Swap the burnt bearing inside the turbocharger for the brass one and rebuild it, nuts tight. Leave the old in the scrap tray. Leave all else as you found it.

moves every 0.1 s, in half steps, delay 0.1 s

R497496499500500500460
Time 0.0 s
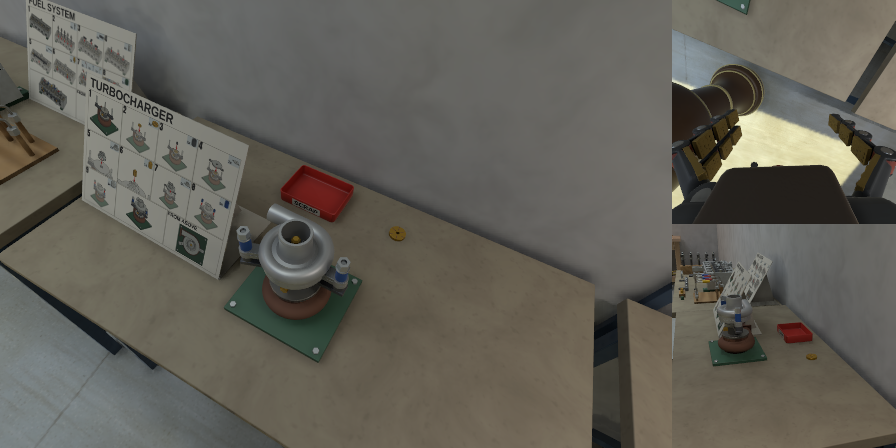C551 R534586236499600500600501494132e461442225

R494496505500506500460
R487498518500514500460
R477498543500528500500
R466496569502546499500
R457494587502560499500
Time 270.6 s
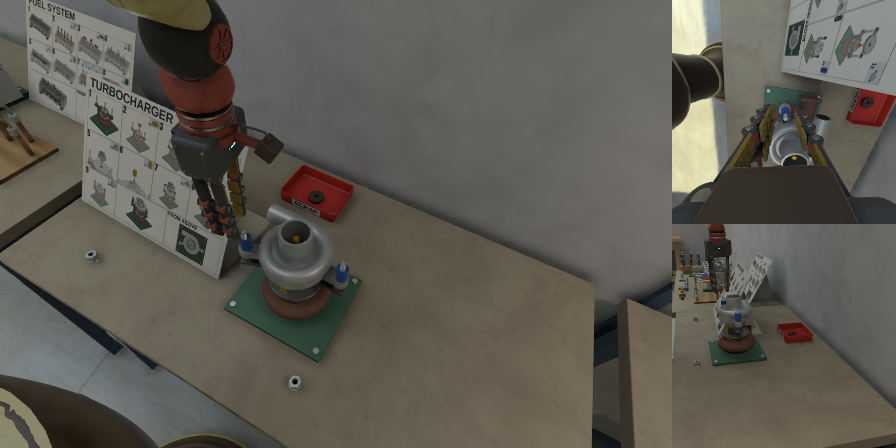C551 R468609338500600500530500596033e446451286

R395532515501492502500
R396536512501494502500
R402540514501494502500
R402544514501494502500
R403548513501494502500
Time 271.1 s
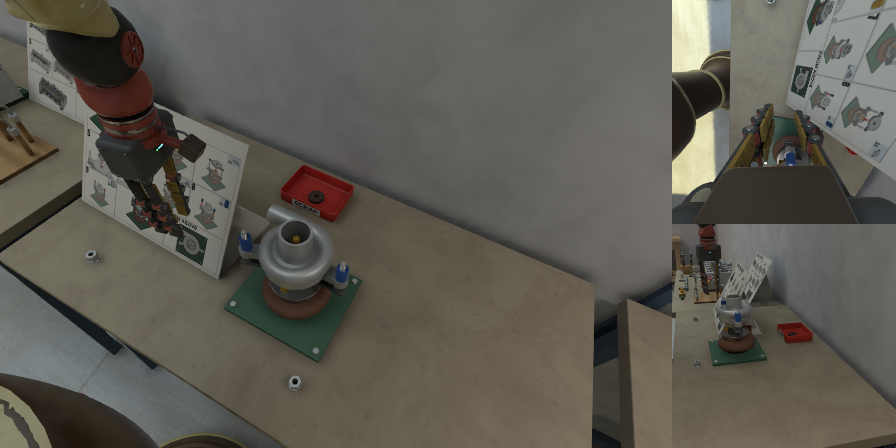C551 R441617343501600500524500597033e433456294

R403550513501492502500
R403550513502492504500
R405550512502494504500
R407552511502494504500
R408554513501494502500
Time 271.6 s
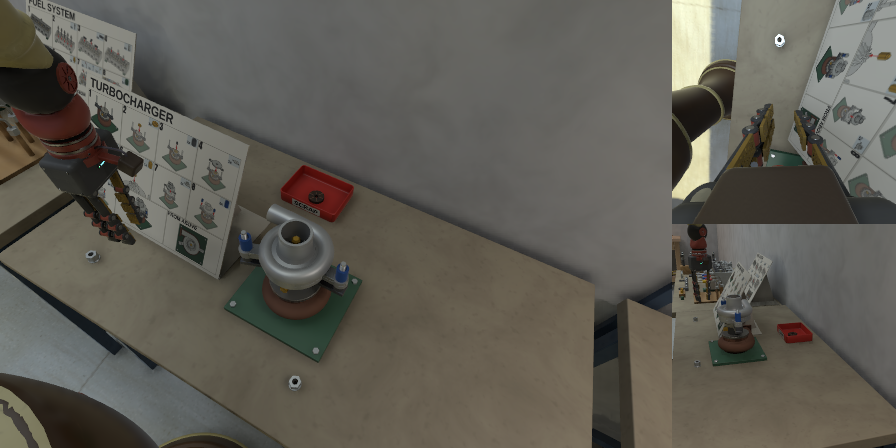C551 R416631347501600500518500598033e418466304

R410556512501494502500
R414556512502494504500
R427550510502492504500
R444540508501492502500
R462528506501494502500
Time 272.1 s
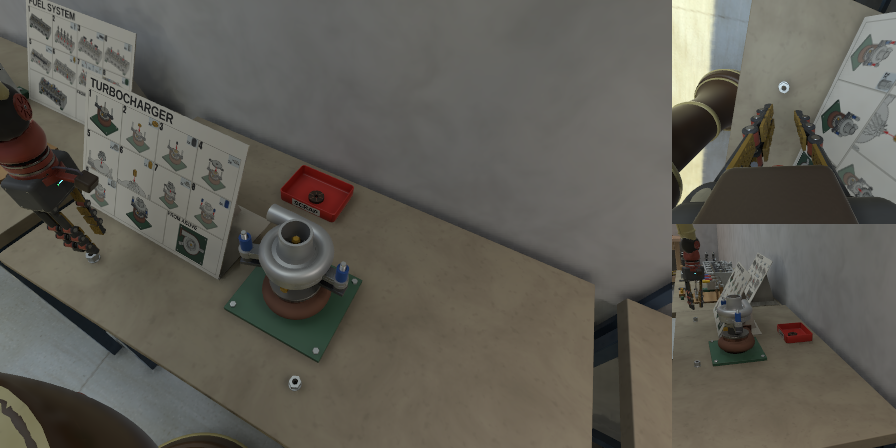C551 R394645350501600500513500599033e403479312

R477520503502494504500
R487514500502494504500
R495508498501494502500
R497504499
R500502500500498500500
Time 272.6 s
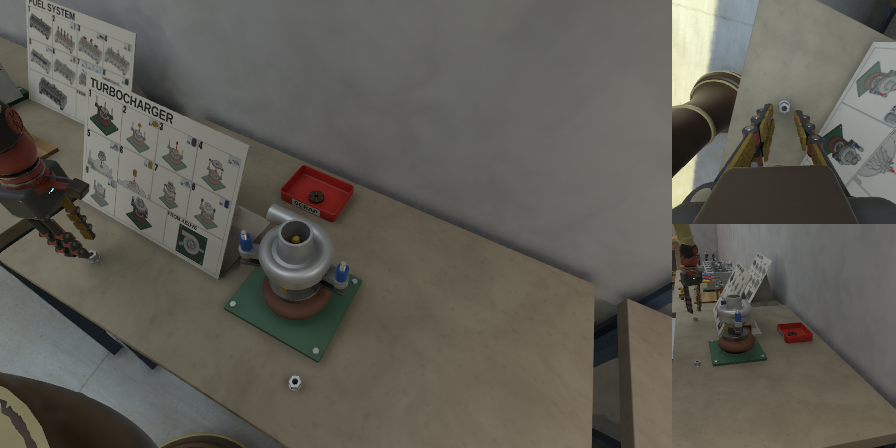C551 R386652352500600500507500600033e398485314

hold
hold
R501496497
hold
R501498497
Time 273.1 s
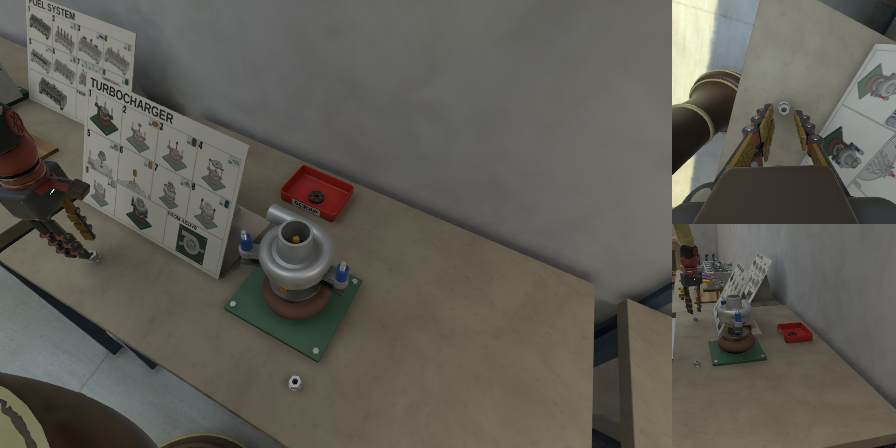C551 R386653352500600500506500600033e398486314

R502508499
R500518500
R499528498
R499530498
R501524497
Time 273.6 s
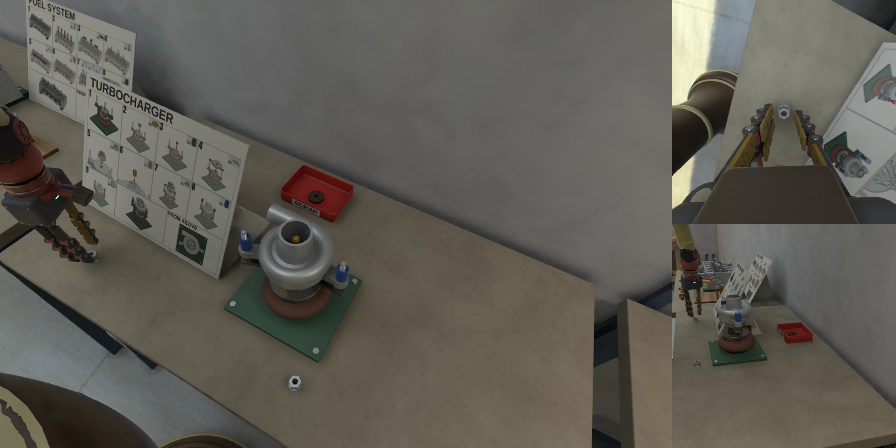C551 R385657352500600499506501600033e397489316

R503516496
R503510496
R502508499501500502467
R502504499
R502500499
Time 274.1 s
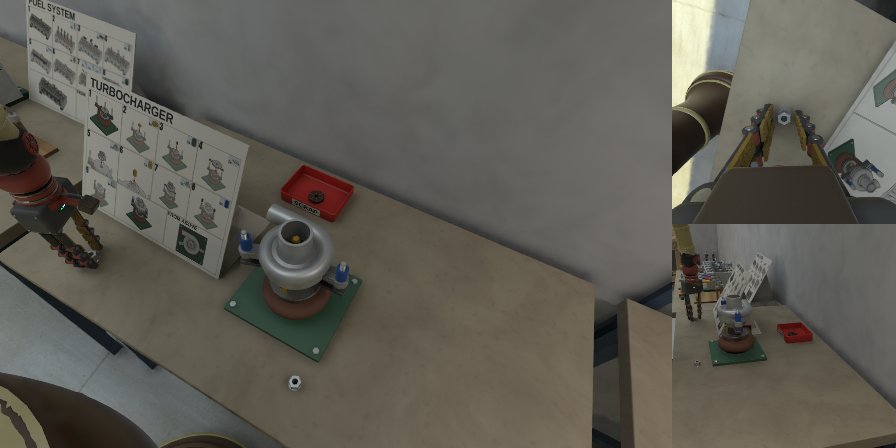C551 R385662352500600500506500600033e396494318

hold
hold
hold
hold
hold
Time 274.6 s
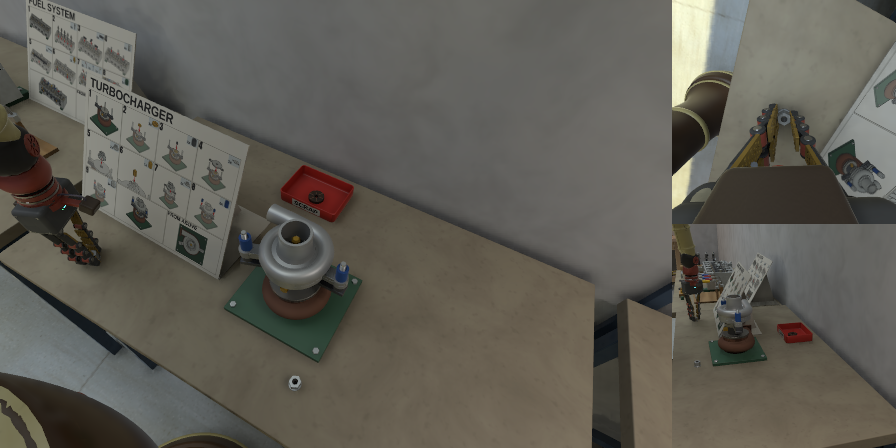C551 R385663352500600500506500600019e397494318

hold
hold
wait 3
R504484498
R510468497
R530446494500496500500
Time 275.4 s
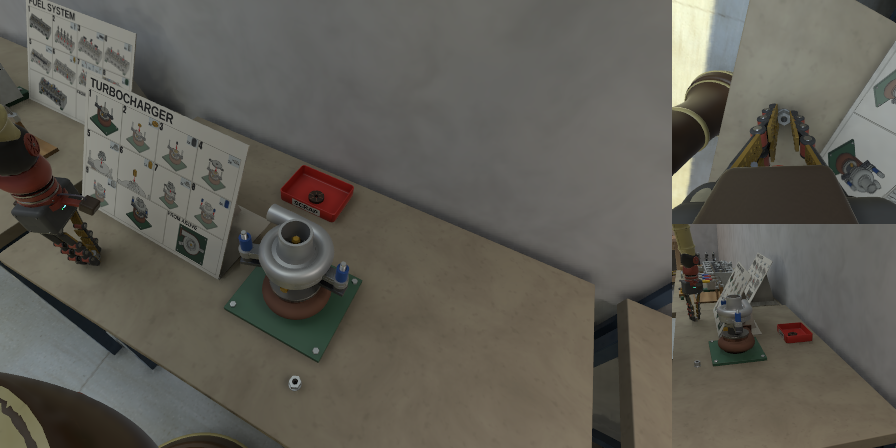C551 R385662352500600500506500600018e397493318

R552434487499494498500
R571428486500490500500
R584428484499488498500
R590430483499486498500
R590432483499484498500
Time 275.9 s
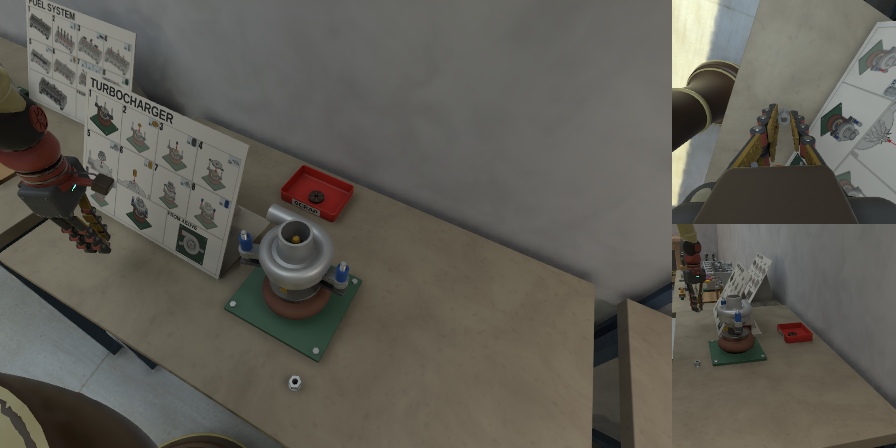C551 R399646350499600501499499600018e408478312

R592436482499484498500
R592438482499484498500
R594438482499484498500
R596438482499484498500
R596440482498484496500
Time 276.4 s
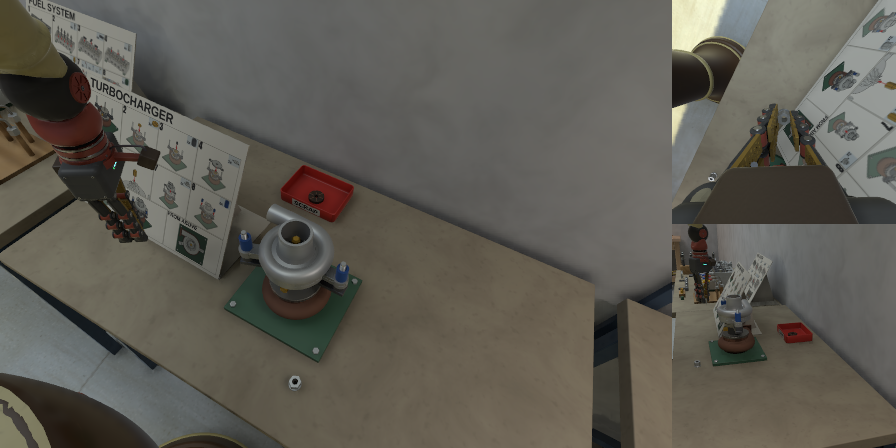C551 R421631346499600501486499599018e424464302

R598442482496484497500
R598444482499484498500
R599446483499484498500
R600450481499484498500
R599452483499484498500
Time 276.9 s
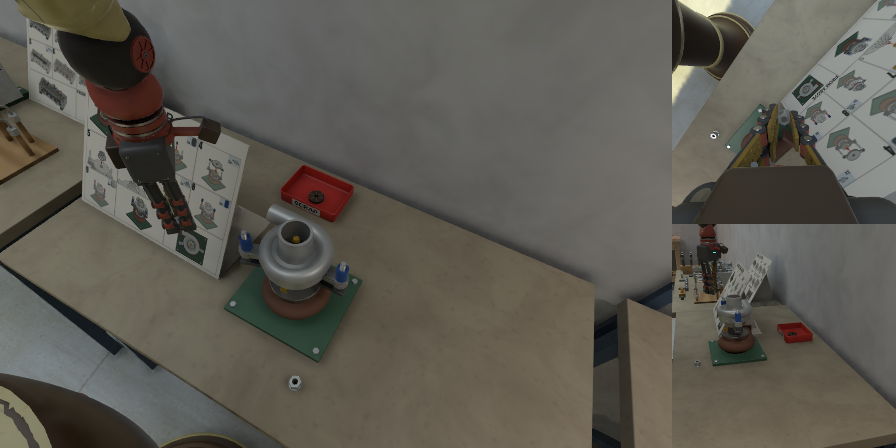C551 R449614341499600501470499595018e438453291

R588462484499484498500
R571472486498484496500
R551486490498484496500
R535494494499484498500
R520502495499486498500
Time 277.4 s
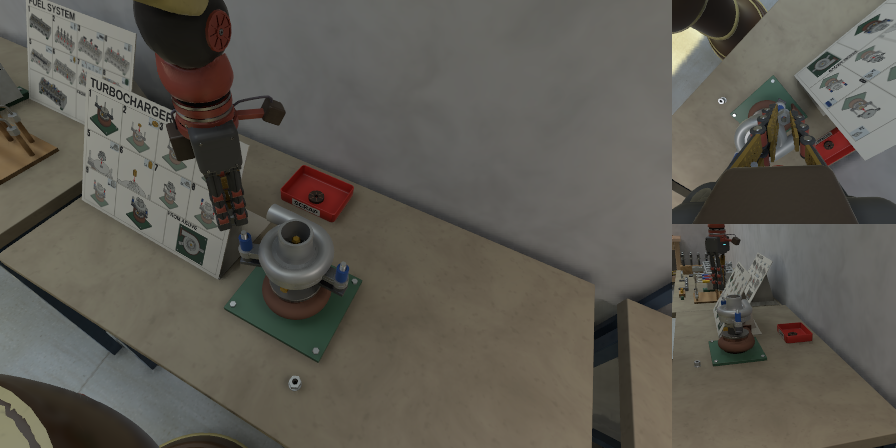C551 R469606338499600501458499591018e446450284

R510502497499488498500
R503504496500490500500
R501502497500494500500
hold
hold
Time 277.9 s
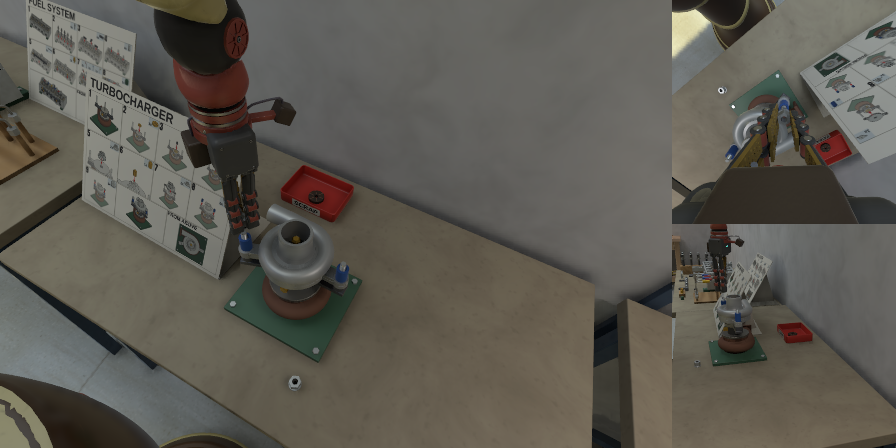C551 R473607338500600500447500585018e448451285

hold
hold
hold
R496498497
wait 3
R499506498
R499516498
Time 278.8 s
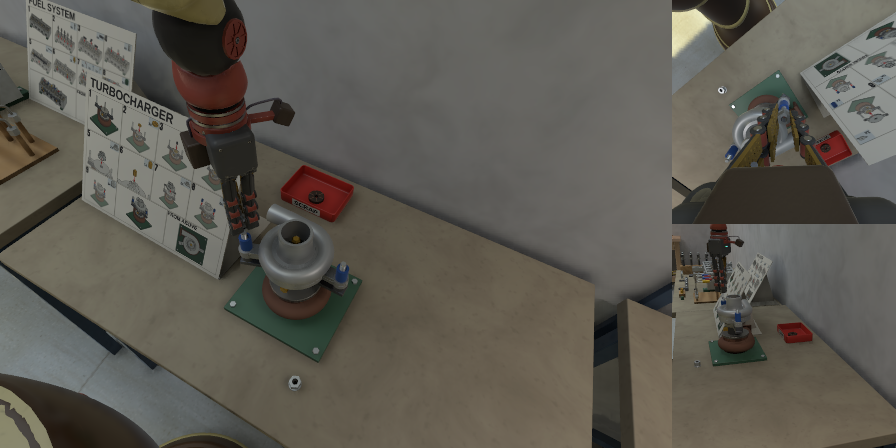C551 R473608338500600500447500585018e448451285

R498522496
R499520498
R499516498
R499512498
R498508496
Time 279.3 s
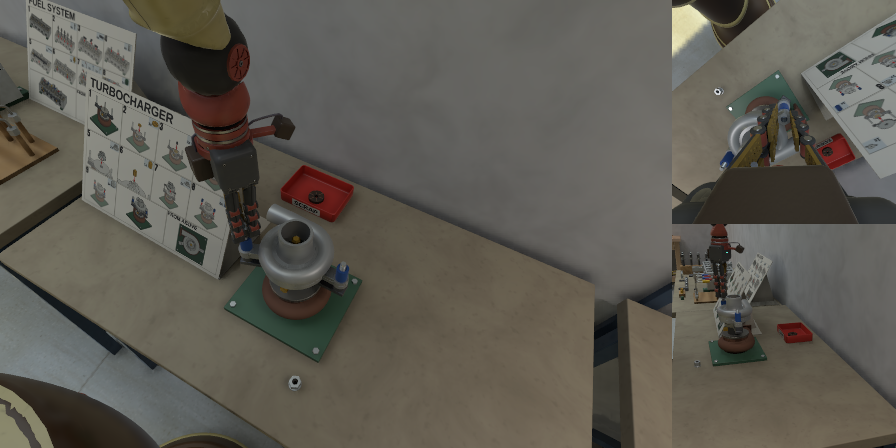C551 R473614338500600499447500585018e450454288

R498504496
hold
R499500498
hold
hold
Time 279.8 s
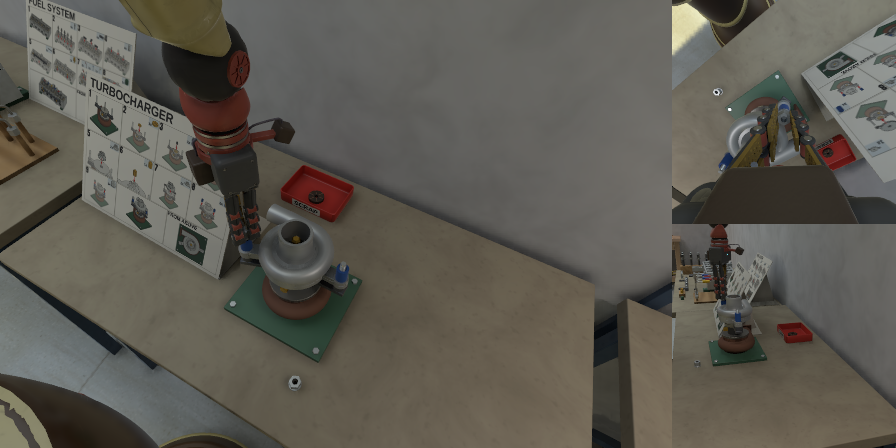C551 R473615338500600500447500585018e450455289

R499500498502544499500
R499500498502590499500
R499500498500610500500
R499500498501612502500
R499500498501614502500
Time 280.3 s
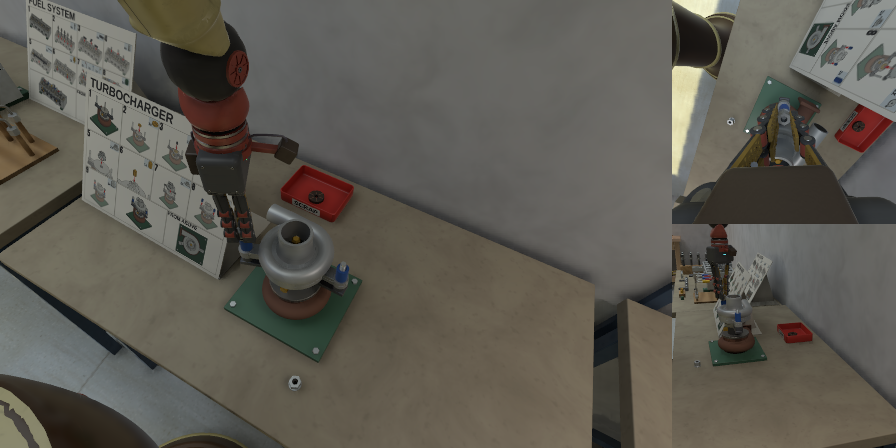C551 R473615338500600500506500600018e450455289

R499498498501614502500
R499498498500614500500
R499498498500612500500
R499498498503612501500
R499498498503612501500
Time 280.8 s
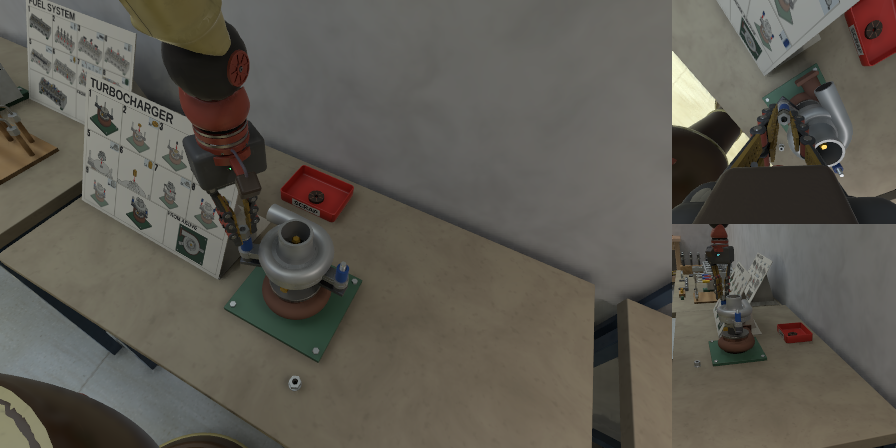C551 R473615338500600500589500545018e450455289

R499498498501612502500
R499498498500610500500
R499498498500610500500
R499498498501612502500
R499498498503612501500
